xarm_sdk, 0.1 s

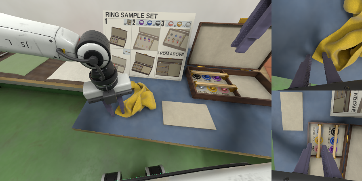R 420 -371 229, 0 0 -100, 94 -35 0, 26. L 360 38 13, 1 -5 -100, 15 -99 5, 30. Base. Head -7 49. Camera 147 -10 375, 65 -8 -75, -12 -99 0
right.set_servo_cartesian([420.2, -371.0, 228.5, 179.8, -0.1, 69.6])
right.set_gripper_position(172)
left.set_servo_cartesian([359.7, 38.3, 13.2, 177.4, 0.0, 8.6])
left.set_gripper_position(198)
base.move(0.0, 0.0, 0.0)
head.move(-7.0, 48.8)

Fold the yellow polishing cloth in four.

right.set_servo_cartesian([420.8, -370.7, 228.4, 179.9, -0.1, 69.5])
left.set_servo_cartesian([359.8, 38.4, 11.0, 177.3, 0.0, 8.1])
left.set_gripper_position(132)
base.move(0.1, -0.1, 0.0)
